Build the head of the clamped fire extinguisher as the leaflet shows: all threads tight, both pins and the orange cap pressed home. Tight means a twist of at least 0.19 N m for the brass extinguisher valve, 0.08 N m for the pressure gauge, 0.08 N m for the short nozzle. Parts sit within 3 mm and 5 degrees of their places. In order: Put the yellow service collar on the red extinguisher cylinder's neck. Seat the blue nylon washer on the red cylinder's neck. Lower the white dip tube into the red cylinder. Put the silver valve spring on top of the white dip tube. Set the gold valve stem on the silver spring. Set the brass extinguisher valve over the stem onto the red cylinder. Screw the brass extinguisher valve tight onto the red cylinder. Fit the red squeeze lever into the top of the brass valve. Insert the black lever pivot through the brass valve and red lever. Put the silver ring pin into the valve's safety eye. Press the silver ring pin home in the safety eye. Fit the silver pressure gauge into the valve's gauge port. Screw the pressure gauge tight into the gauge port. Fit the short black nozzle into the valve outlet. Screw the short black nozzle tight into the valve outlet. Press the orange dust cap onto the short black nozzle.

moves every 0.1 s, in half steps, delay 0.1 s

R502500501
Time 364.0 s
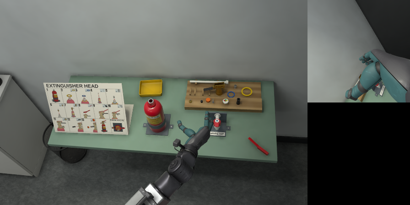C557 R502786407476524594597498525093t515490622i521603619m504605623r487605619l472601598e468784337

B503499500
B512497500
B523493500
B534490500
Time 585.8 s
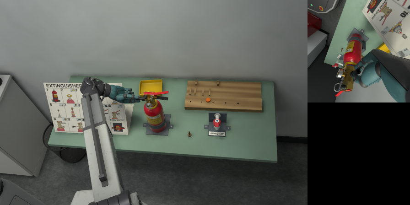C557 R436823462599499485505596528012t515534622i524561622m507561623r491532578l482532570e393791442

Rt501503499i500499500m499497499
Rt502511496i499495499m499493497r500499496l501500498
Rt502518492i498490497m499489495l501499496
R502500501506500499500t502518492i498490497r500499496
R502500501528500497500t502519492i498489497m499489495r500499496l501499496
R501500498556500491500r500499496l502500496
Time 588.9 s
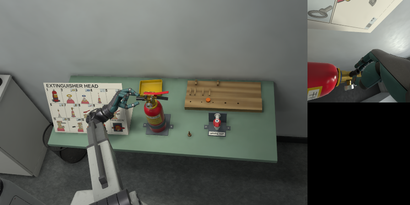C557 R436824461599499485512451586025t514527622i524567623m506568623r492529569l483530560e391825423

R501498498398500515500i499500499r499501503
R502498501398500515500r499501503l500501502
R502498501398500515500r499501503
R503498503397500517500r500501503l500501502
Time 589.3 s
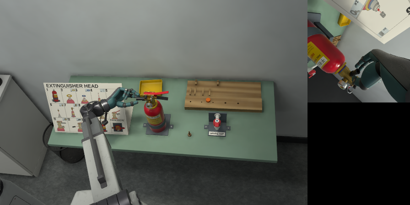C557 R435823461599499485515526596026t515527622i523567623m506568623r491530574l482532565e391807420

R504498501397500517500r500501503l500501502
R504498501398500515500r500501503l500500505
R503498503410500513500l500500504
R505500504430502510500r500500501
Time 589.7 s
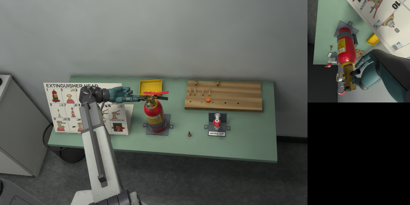C557 R436823461599499486508586551026t515527622i523567623m506568623r491531578l482532569e392793432

R504500501459502506500
hold
hold
hold
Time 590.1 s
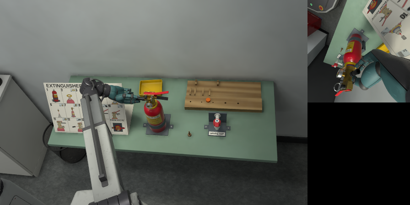C557 R436823461599499486505596528026t515527622i523567623m506568623r491532578l482532570e393791441

R506500502503502500500t500502500i500501500m500499500
R506502502504504501500t500505500i500498500m500495500
R504502501504502501500t500505500
R503500503t500505500m500495500
Rt500504500i500498500m500495500
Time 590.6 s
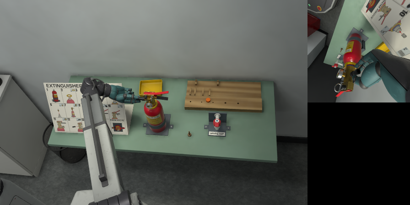C557 R436823462599500484505595530019t515531622i523566623m506564623r491532578l482532570e393791441

Rt500504500i500498500m500495500
Rt500504500i500498500m500495500
Rt500499500i500497500m500501500
Rm500501499
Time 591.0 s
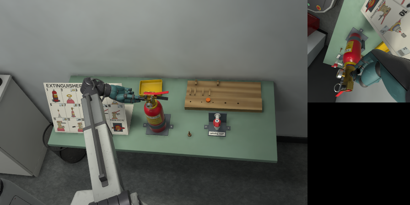C557 R436823462599500485505595530013t515534622i523564623m506559623r491532578l482532570e393791441

R503500500504500498500i500497500
R503500500527500496500i500497500
R503500500556502491500t500501499i500501500
R503500500580502487500t501509498i500499500m500497499r500499498l501500499
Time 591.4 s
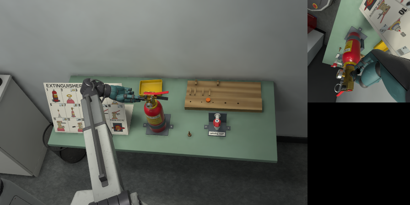C557 R436823462599500484506592538014t515533622i523561623m506561623r491532578l482532570e393791439

R503502500595500484500t502515495i499495499m499493498r500499496l501499497
R500502500603498483500t503520492i499491498m499490496l502499496
R500502500603498483500r500499496l502499496
R502502501603498483500t504520492i499491497m500491496r500499496l502500496
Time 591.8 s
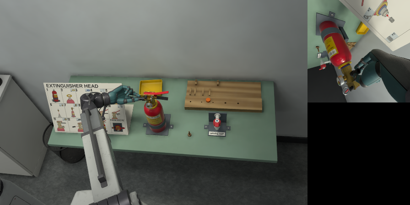C557 R437823461598500483516546587009t514536621i523560622m506558622r491531576l482531567e392800425

R500504503602498482500t504519492r500499496l501499496
R500504503602498482500r500499496l501499496
R500502503602500482500t507519492i498492498r500499496l500499496
R500502503589500485500t509519492r500499496
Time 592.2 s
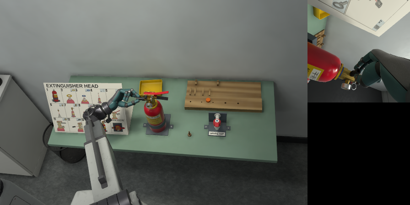C557 R437823461599500484516471594007t511537621i524559622m506558622r492529572l484530562e391817421

R500502503571500488500t510519492r500499496
R500502503540500491500t511519492m499490496r500499496l500501499
R500502503514502496500
Rt513519492r500500496l501501499
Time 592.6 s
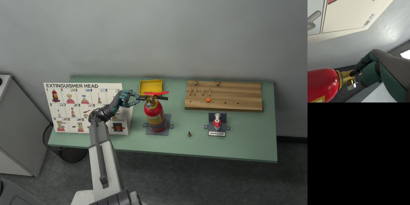C557 R437824461599500485510427567006t509537621i524558622m506559623r492528568l483530558e391829427

hold
Rt511515494i498495498m500492496r500500498l500500499
Rt504505499i499498500m500498499r500500501l500500501
R497500503t500499500i500501500m500501500
Rl500500501
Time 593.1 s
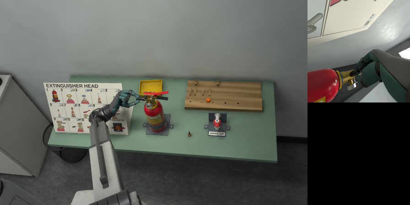C557 R436824461599499484510426567008t508537621i524559622m506559623r492528566l483531557e391830428

Rt501500500m500501500
Rt501500500i500501500m500501500
Rt501498500i500503501m500503500
Rt503494500i500507501m500506500r500500503l500500504
Rt505492500i500507500m500506500r500501506l500500505
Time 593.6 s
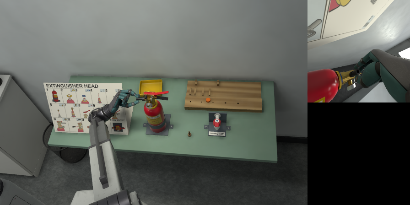C557 R436824462599499484511426566012t508534622i524561623m506561623r492528567l483531557e391830428

Rt505495500i499504500l500500507
Rl500501508
R499500502t502500500m501500500r499502505l500502507
R479500504t501497501i500503500m501504500r499502505
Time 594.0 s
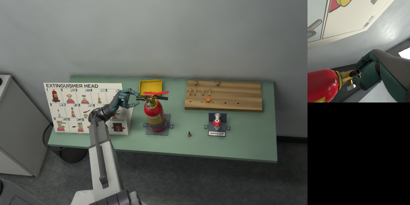C557 R436824462599499484511426566025t514528622i524567623m506567623r492529573l483530565e391830428

R461496507497500503500t501496500i500505500m500505500r499501502
R466478511489500517500r500501501l500501502
R482454513479502532500t500498500m500502500
R506430515477504541500
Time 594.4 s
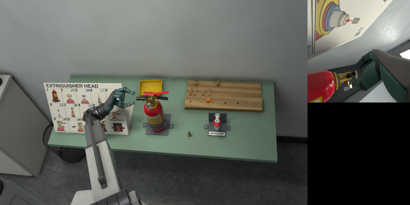C557 R429822463599504483514429569033t515524622i523571623m506571623r491531578l482532569e385826429

R526418519479504545500l500500501
R542418518481502546500
R553422520482498545500
R562428522484496546500
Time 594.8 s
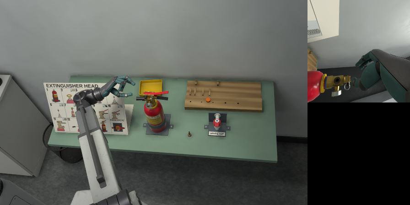C557 R433807466592533477537450578034t515523622i523572623m506572623r491532578l482532570e387795431

R572436522484494546500
R582448522486490546500
R591462524489488545500
R600480526489484545500
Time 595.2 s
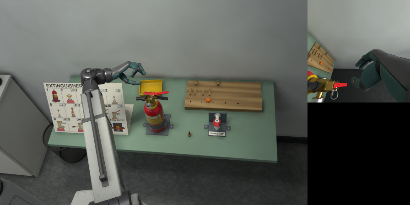C557 R448794471576560475547475585034t515523622i523572623m506572623r491532578l482532570e404767434

R607500527490482544500
R612524526493480541500
R615546526494480539500
R611564525497482536500
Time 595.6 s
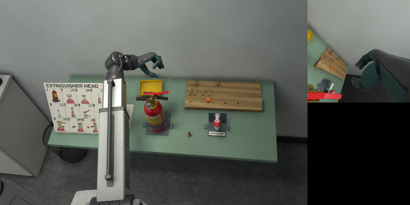C557 R469794477556580478540497592034t515523622i523572623m506572623r491532578l482532570e433755436

R603578522499484533500
R595592520502486530500
R589600517504488527500
R580606516503492525500
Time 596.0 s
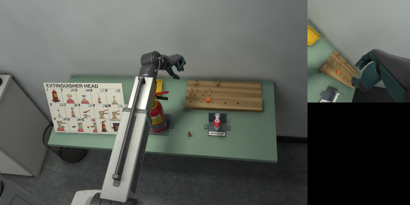C557 R490810482536592483528507596034t515523622i523572623m506572623r491532578l482532570e462761439

R576610515504494524500
R570614512505496522500
R564616510506496521500
R559618509508498519500
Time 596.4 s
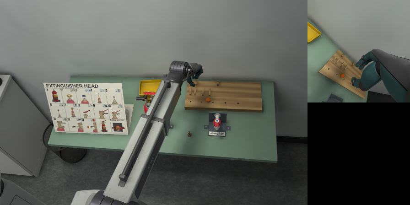C557 R506833485520597487521508597034t515523622i523572623m506572623r491532578l482532570e484779441

R555618508509500518500
R548618508509500518500
R541614507510502516500
R527596504510502510500
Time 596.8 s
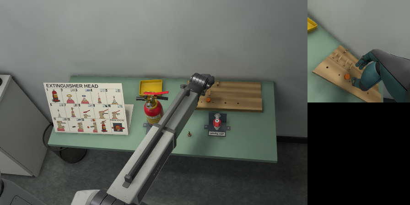C557 R517858488506600494519505598034t515523622i523572623m506572623r491532578l482532570e501800442

R514570501508502506500
R506536499505500504500
R501510498
hold
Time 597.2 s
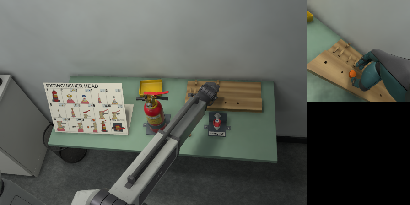C557 R521874488500600499520500598034t515523622i523572623m506572623r491532578l482532570e507815440

hold
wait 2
R499500502
hold
hold
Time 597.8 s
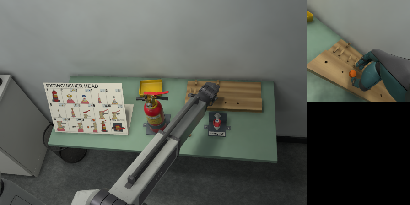C557 R521874488500600500520500598034t515523622i523572623m506572623r491532578l482532570e507815440

R500500500
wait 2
R500512500
R500522500
R500526500500498500500
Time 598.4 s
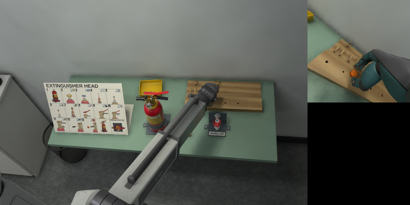C557 R521875488500600500520500598034t515523622i523572623m506572623r491532578l482532570e506816440

R502522501
R502514501
hold
hold
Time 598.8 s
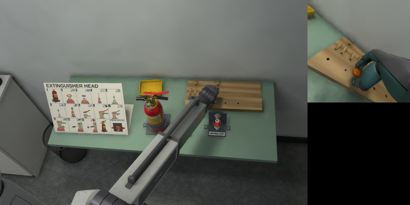C557 R521879488500600500519500598034t515523622i523572623m506572623r491532578l482532570e507820441

hold
Rt500504500i500496500m500496500
R500502500t500505500i500494500m500495500
Rt500505500i500494500m500495500
Rt500505500i500494500m500495500
Rt500505500i500494500m500495500
